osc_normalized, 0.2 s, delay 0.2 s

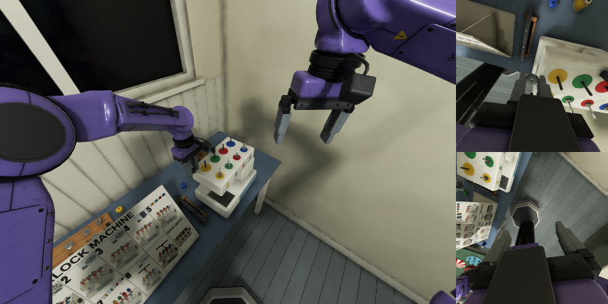R 389 -169 1267, 0 0 -100, 0 -100 0, 94. L 529 127 1004, -10 -6 -99, 81 -58 -4, 27. Base. Camera 133 -2 1465, 73 -2 -68, -3 -100 0

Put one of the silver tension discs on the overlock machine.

[0.000, -0.002, 0.000, 0.000, 0.000, 0.000, -1.00, 0.008, -0.189, 0.009, -0.017, -0.015, -0.117, 1.00, 0.000, 0.000, 0.000]
